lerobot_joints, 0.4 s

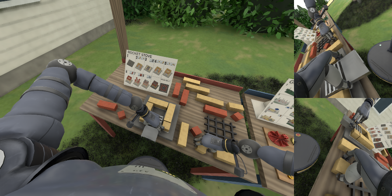R joints 72 81 -123 119 98 -18 -56, 303 -277 828, 0 0 -100, 32 95 0, 43, tips 15 18 124, 23 76 125, 6 76 125, -10 40 65, -21 39 59. L joints 85 33 -124 114 85 -24 -25, 345 29 867, 0 1 -100, 18 98 1, 86, tips 16 4 124, 24 -97 125, 6 -97 125, -11 -43 56, -22 -42 51. Torso joints 764. Base. Camera 122 15 1467, 59 12 -80, 21 -98 0
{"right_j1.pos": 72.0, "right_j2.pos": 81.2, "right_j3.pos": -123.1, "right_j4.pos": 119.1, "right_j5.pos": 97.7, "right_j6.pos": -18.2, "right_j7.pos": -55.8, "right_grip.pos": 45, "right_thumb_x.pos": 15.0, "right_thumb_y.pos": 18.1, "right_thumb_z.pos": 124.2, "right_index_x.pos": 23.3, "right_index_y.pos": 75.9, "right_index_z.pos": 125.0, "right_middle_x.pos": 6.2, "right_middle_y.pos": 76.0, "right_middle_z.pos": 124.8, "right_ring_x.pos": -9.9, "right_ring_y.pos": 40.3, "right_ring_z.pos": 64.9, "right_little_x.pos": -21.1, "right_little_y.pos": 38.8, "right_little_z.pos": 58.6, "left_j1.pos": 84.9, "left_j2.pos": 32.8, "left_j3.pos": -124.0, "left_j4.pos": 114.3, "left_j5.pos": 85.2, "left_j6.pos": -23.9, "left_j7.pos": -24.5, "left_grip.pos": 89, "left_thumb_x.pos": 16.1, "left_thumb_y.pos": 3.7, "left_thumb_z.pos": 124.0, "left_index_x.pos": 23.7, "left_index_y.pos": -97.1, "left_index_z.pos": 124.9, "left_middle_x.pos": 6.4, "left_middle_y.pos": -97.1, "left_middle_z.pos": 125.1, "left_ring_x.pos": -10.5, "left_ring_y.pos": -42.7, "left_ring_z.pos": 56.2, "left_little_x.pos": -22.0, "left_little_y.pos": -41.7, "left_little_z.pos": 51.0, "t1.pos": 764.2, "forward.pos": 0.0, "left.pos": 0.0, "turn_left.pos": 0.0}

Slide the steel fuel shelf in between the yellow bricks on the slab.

{"right_j1.pos": 72.0, "right_j2.pos": 81.2, "right_j3.pos": -123.1, "right_j4.pos": 119.1, "right_j5.pos": 97.8, "right_j6.pos": -18.2, "right_j7.pos": -55.9, "right_grip.pos": 28, "right_thumb_x.pos": 19.1, "right_thumb_y.pos": 62.0, "right_thumb_z.pos": 107.0, "right_index_x.pos": 21.5, "right_index_y.pos": 51.9, "right_index_z.pos": 119.0, "right_middle_x.pos": 5.1, "right_middle_y.pos": 53.0, "right_middle_z.pos": 116.7, "right_ring_x.pos": -9.9, "right_ring_y.pos": 39.9, "right_ring_z.pos": 60.6, "right_little_x.pos": -19.9, "right_little_y.pos": 38.8, "right_little_z.pos": 54.3, "left_j1.pos": 84.8, "left_j2.pos": 32.7, "left_j3.pos": -124.1, "left_j4.pos": 114.3, "left_j5.pos": 85.1, "left_j6.pos": -23.9, "left_j7.pos": -24.5, "left_grip.pos": 100, "left_thumb_x.pos": 16.1, "left_thumb_y.pos": 13.0, "left_thumb_z.pos": 122.9, "left_index_x.pos": 23.8, "left_index_y.pos": -104.8, "left_index_z.pos": 124.9, "left_middle_x.pos": 6.3, "left_middle_y.pos": -106.7, "left_middle_z.pos": 125.2, "left_ring_x.pos": -10.5, "left_ring_y.pos": -41.7, "left_ring_z.pos": 58.2, "left_little_x.pos": -21.0, "left_little_y.pos": -39.7, "left_little_z.pos": 53.0, "t1.pos": 763.9, "forward.pos": 0.2, "left.pos": 0.0, "turn_left.pos": 0.0}
